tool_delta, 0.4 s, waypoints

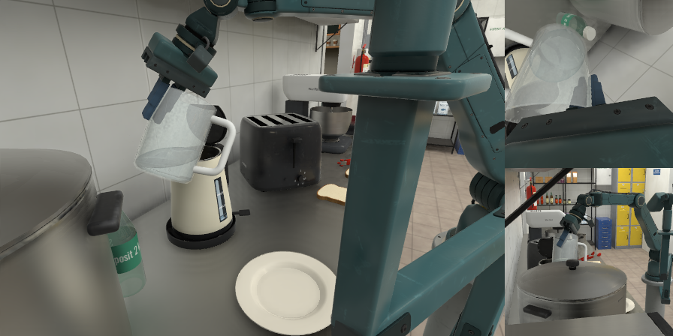R -176 83 483, -60 80 0, -66 -50 -56, 10. Camera 412, -1 37 93, 100 2 0

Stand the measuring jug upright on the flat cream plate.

R578461477505515453490
